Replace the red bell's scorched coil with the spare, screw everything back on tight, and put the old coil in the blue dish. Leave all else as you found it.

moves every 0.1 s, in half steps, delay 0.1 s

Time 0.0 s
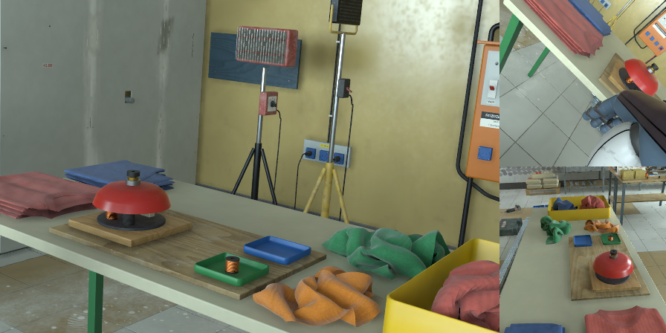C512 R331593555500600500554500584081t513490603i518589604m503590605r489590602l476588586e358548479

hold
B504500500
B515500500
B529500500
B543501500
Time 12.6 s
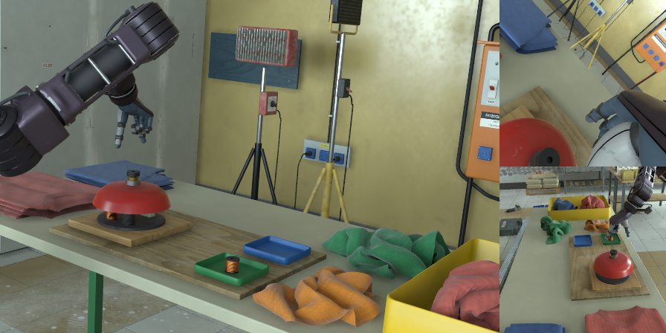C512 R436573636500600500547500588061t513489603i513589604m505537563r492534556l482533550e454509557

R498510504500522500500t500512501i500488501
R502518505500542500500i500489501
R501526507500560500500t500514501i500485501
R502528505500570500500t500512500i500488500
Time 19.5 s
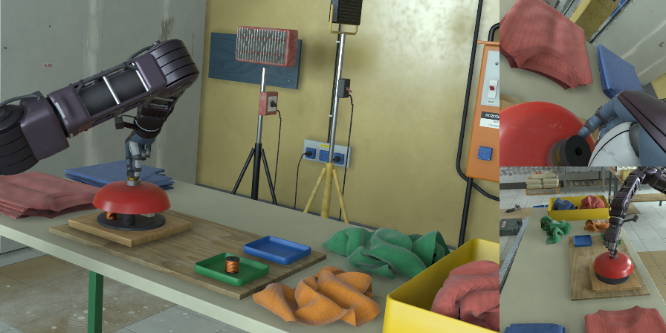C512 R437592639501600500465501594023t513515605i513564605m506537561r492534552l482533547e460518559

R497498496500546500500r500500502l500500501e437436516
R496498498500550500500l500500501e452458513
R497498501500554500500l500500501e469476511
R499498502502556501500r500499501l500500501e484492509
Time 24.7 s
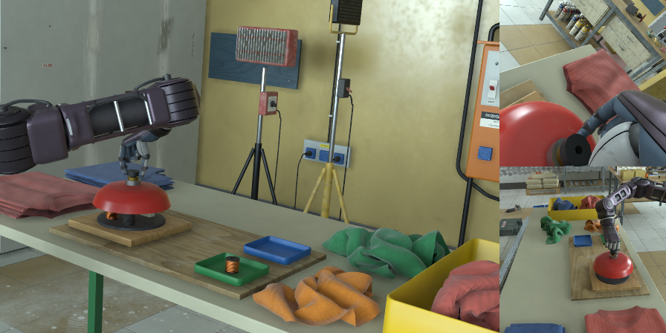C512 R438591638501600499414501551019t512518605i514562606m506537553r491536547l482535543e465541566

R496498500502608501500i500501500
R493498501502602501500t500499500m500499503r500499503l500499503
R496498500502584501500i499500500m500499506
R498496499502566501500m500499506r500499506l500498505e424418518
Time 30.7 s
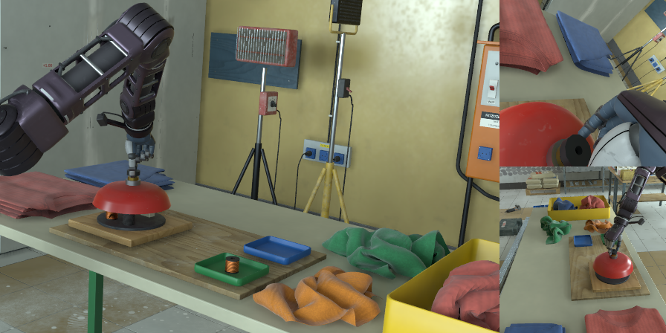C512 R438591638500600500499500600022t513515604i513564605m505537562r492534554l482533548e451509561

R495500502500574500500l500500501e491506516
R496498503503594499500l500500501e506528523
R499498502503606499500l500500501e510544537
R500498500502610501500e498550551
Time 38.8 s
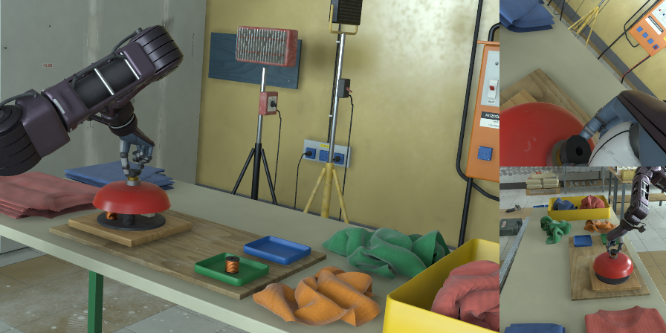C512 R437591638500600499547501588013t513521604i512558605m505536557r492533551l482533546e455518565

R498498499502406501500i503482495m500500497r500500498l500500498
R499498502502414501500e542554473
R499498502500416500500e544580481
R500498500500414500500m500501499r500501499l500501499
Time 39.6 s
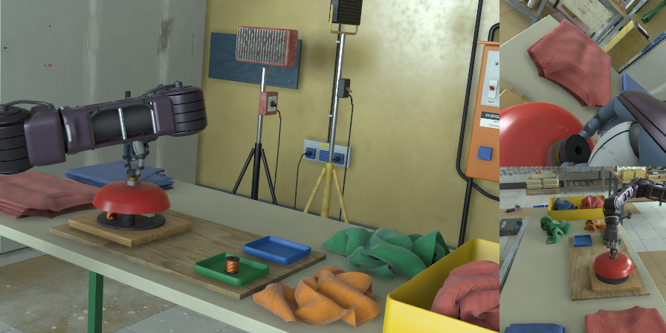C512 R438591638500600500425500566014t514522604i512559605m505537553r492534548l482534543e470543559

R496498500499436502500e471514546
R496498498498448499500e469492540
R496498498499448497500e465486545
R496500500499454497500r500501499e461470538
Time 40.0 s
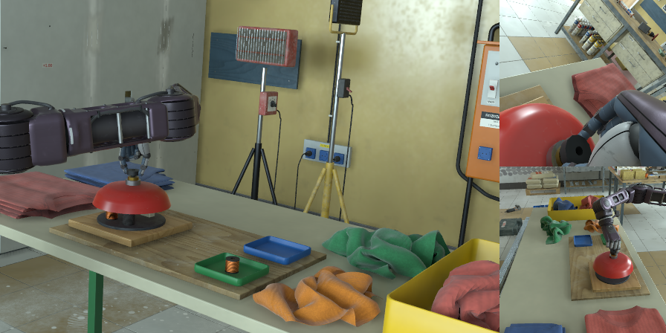C512 R438591638500600500403500525014t513522604i512559605m505537553r491535547l482535543e465548568

R497498501500474500500
R498498499
hold
hold
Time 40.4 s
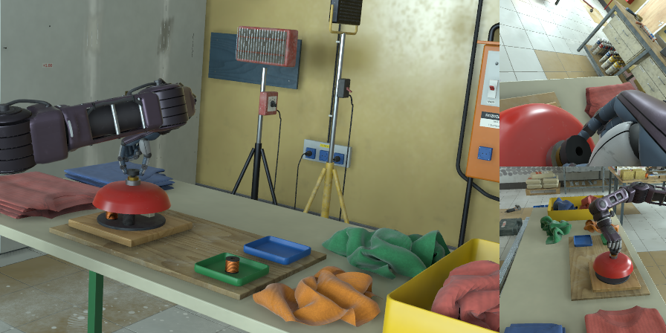C512 R438591638499600500400499509014t512521604i513558605m505537553r491536547l482535542e460544574

R497498501499506497500t500512497i502488497
R497498501501518498500t500503500i500497500e510488485
R498498499501552498500t500498500i500502500
R498498499501588498500t500497500i499504500e541456433
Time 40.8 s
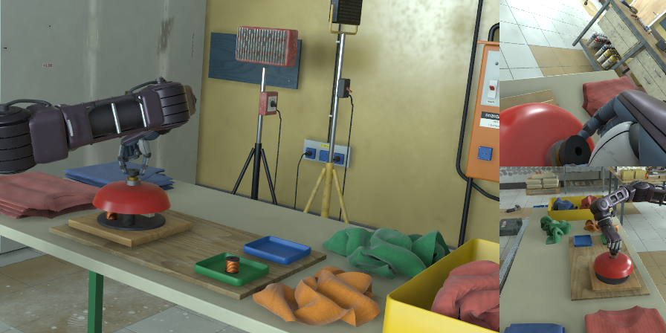C512 R438591638500600500402500519015t512520605i513559605m505537553r491536547l482535542e461543572

R498498499500606500500t501496500i500505500
R496498498502610501500e511420442
R494500499502610501500t500496500
R493498501502606501500t500498500i500499500m500499504r500499503l500499501
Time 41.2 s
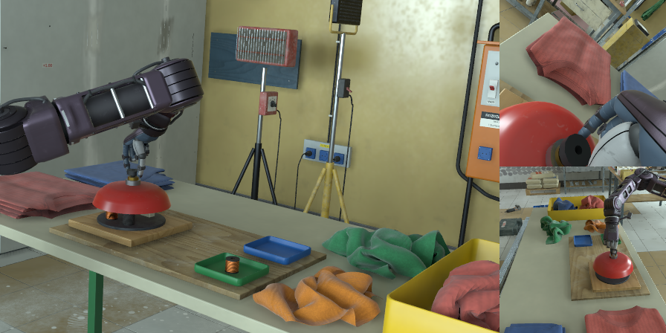C512 R438591638501600499440501580021t513517605i513564606m505537553r491536547l482535542e466532560

R496496500502584501500i500499500m500499506r500497504l500498504
R500496500500560500500m500499507r500499506l500499503e432428513
R501498498500548500500m500500505r500500503l501499505e468474508
R501500498500546500500m500500504r500500503e480486507
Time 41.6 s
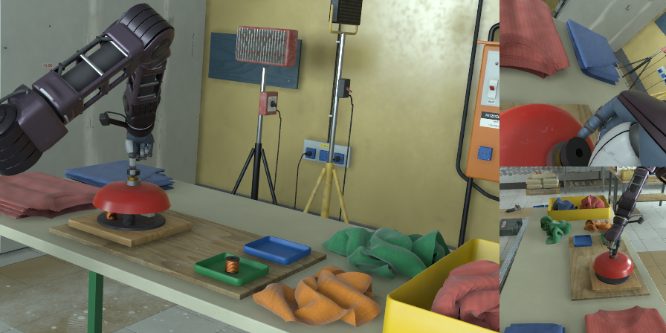C512 R437591638501600499490501600022t512515605i513563606m505536559r491534551l481533546e452510561

R499498502502550501500r500500502l501500503e478488511
R496500503500568500500e490504515
R496500503501586498500r500500502l500500501e502522522
R499498502503598499500l500500501e507538533
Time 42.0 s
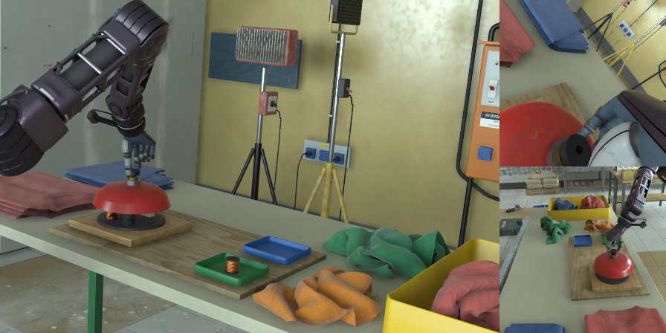C512 R437591638500600499533501595022t512515605i513563606m505536562r492534554l482533549e448508563

R499498502503606499500e498544546
R497500501500612500500
R496500500500610500500e437514562
R495500497500610500500e422506560
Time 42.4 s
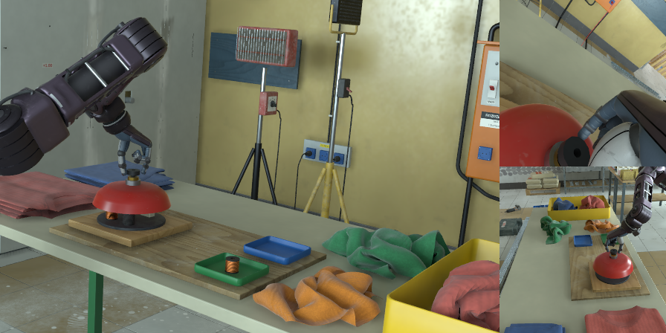C512 R438591638500600500589500546022t512515605i513563606m505536562r492534555l482533550e447516572

R496500498498606499500e415508556
R498500499498574499500e433506539
R497498501501532498500
hold
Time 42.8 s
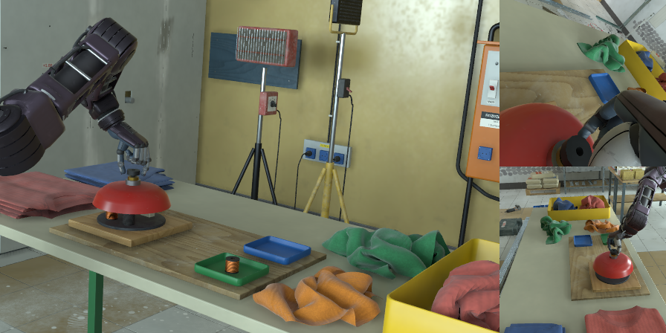C512 R437591638500600500599500486022t512515605i513563606m505536562r492534555l482533550e432517583

hold
R498500499500498500500t500505500i500496500
R496500498499496502500t500506500i500494500
R496498498499492502500t500506500e511500497
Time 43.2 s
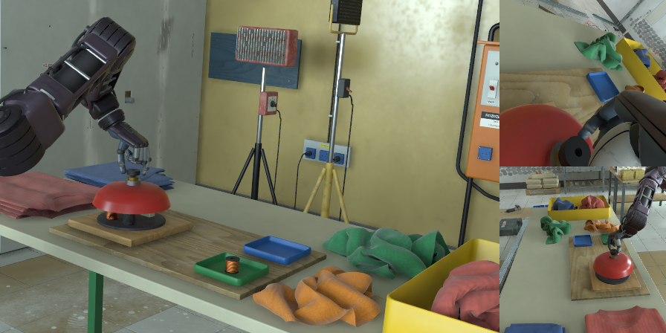C512 R438591638500600500599500486019t512517605i513561606m505536562r492534555l482533550e431517583

R498498499500490500500t500505500i500494500e514502496
R498498499501484498500t500503499i500495499
R498498499500472500500t501510497i502489497m500501498r500500499l500500499
R498498499500438500500t501517495i503483495m500500497r500500497l500500498
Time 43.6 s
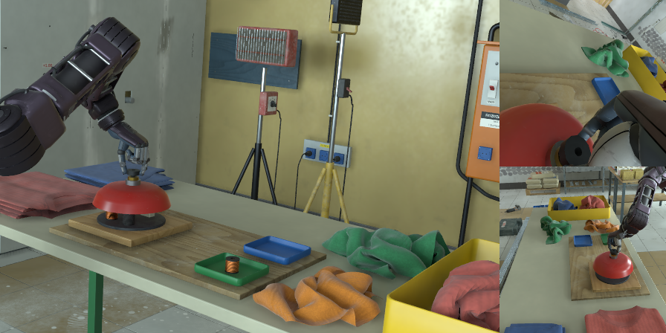C512 R437591638500600500600500499015t513520605i512559606m505536562r492534555l482533550e434516581

R498500499500402500500t501519495i503481494l501500498e569488448
R498498499500382500500t501519495m500500497l501500498e604512433
R498498499499378502500m500500497r500500498l501500498
R498498499499380502500r500500498
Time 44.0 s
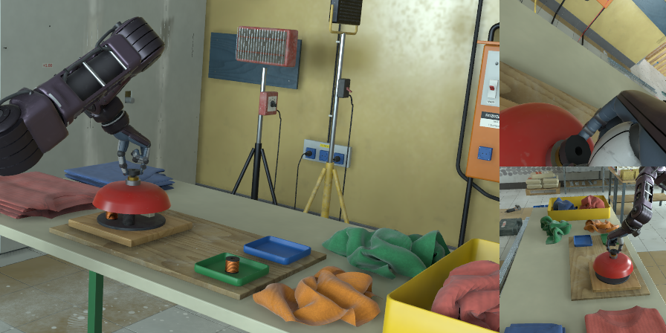C512 R438591638500600499572501569014t513521605i513558605m505537558r492534552l483533547e451517569

R498498499502380501500m500500497r500500498l500500498e573526432
R498498499502392501500
R498498499502404501500m500500497r500500498l500500498
R497498501500412500500e546560475
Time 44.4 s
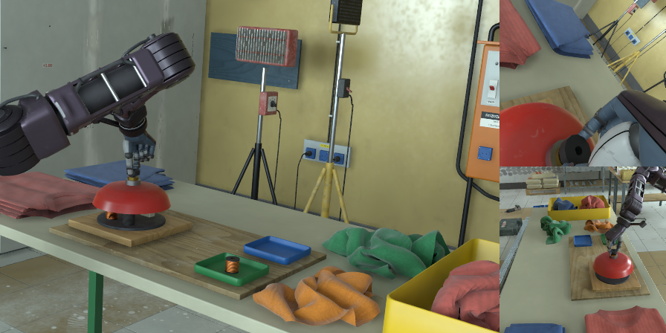C512 R438591638500600499510501599013t513521604i513558605m505537555r492533550l482533545e461521559

R497498501500416500500e545584483
R498498499500414500500i503481494m500501499r500501499l500501499
R498498499500408500500
R498500499500398500500
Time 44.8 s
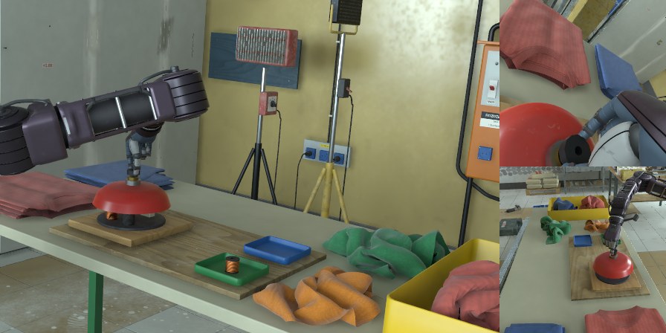C512 R438591638501600499444501583014t513521605i513558605m505537553r492534548l482534544e470540557

R498500499500396500500
R496498498502416501500t500517495r500501499l500501499
R496498498500438500500e472510544
R496498498500448500500
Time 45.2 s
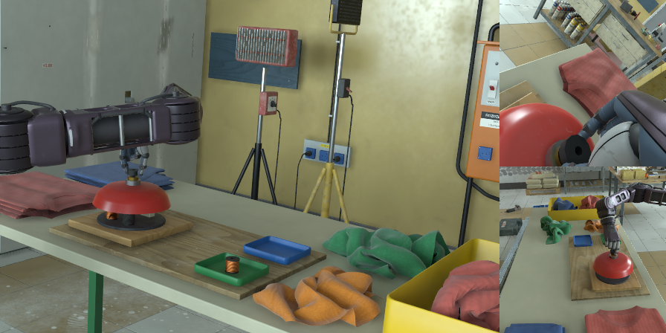C512 R438591638499600500409500541014t513521605i513558605m505537553r492535548l482535543e467548565

R496500498501450498500e467482541
R496500498501456498500r499501499e464464537
R498498499
hold
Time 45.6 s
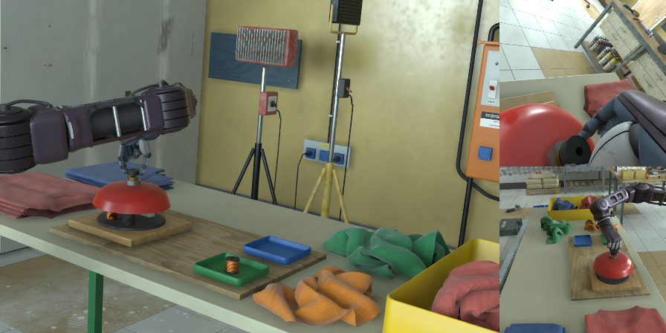C512 R437591638500600500400500510014t512521604i513558605m505537553r492536547l482535543e461545573

R498498499500500500500
hold
hold
R498498499500506500500t501511497i501488497
R498498499500518500500t500502500i500498500e510488485
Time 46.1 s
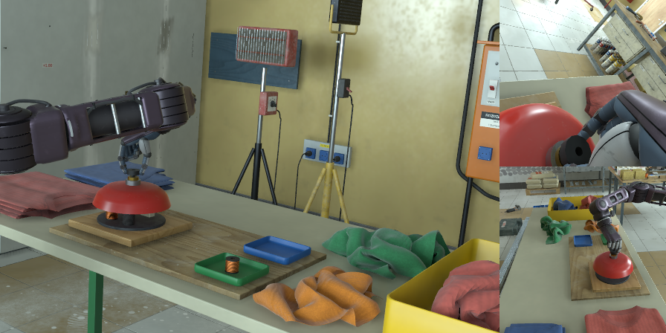C512 R438591638500600500401500511014t512521604i513558605m505537553r491536547l482535543e460544573

R498498499501558498500t500498500i500502500
R498498499501600498500t500496500i500504500e543452428
R498498499501618498500t501494500i500505500m500500501r500499501l500500501
R496498498502618501500t501496500i500504500m500499505l500500502e499406447
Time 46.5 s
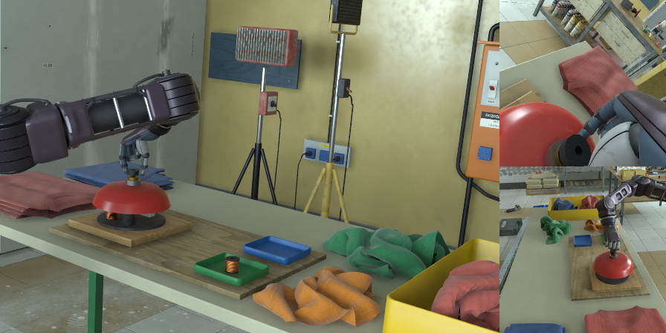C512 R438591638501600499417501556019t511518605i513562606m505537553r491536547l482535543e465538565

R493498501502592501500m500499506r500500504l500498504
R496498500502564501500i500500499m500499506r500499503l501497504
R497498501502550501500i500499500m500500505r500499506l501498504
R498498499502546501500i500499500l501500503
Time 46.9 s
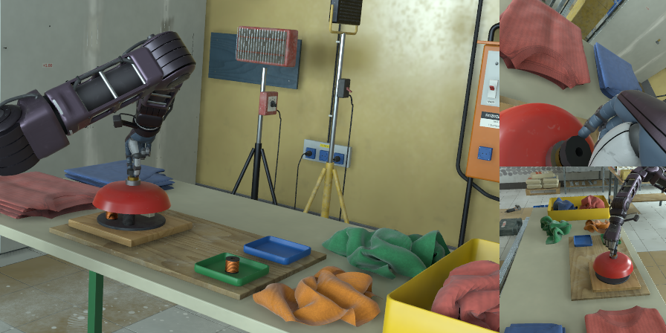C512 R438591638500600500467500594022t512515605i513564605m505536560r491534551l482533547e459517559

R498498499500544500500r500500504e441442516
R496498498498546499500l500500501e459464512
R496498500500550500500l500500501e472478510
R499498502500554500500e476486510
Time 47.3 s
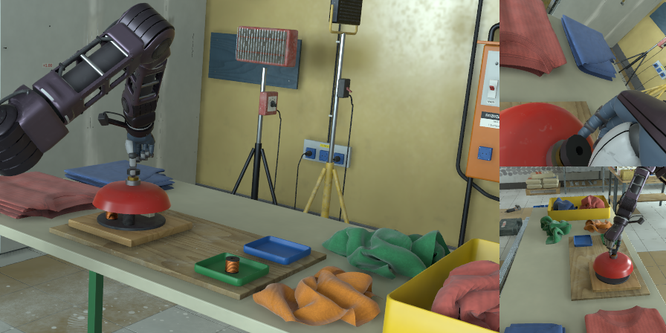C512 R437591638501600499495501600023t512515605i513564605m505536562r491534555l482533549e451509561

R499498502500554500500e487498511
R497498501502554501500e500508509
R497500501503574499500e507526520
R497500501500602500500e509546539
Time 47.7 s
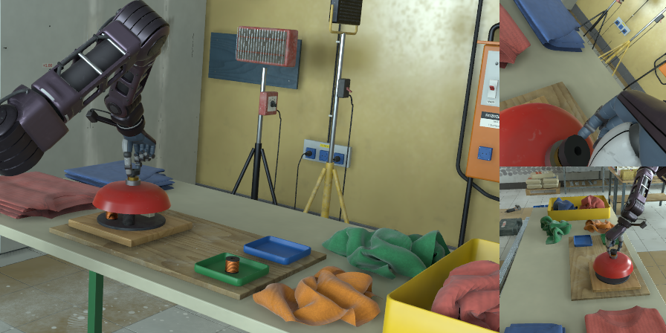C512 R438591638500600500534500594023t512515605i513564605m505536562r491534555l482533550e449508563

R497498501500620500500e489550558
R497500501500626500500
R496502500498626499500e420512573
R495500497498624499500e398500568
